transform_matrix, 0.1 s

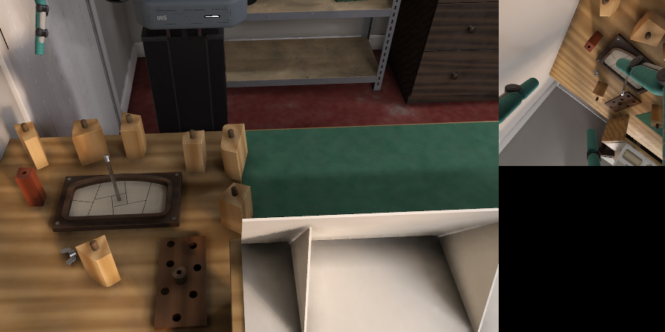R 504 -252 1183, 56 -13 -82, -80 17 -58, 128. Base. Camera 1332 154 1718, -69 3 -73, 4 100 -1
matrix: -0.210 -0.801 0.561 0.504 -0.978 0.169 -0.126 -0.252 0.006 -0.575 -0.818 1.183; gripper: 0.128
base: 0.000 0.000 0.000

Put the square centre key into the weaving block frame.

matrix: -0.210 -0.800 0.562 0.504 -0.978 0.169 -0.126 -0.252 0.006 -0.575 -0.818 1.160
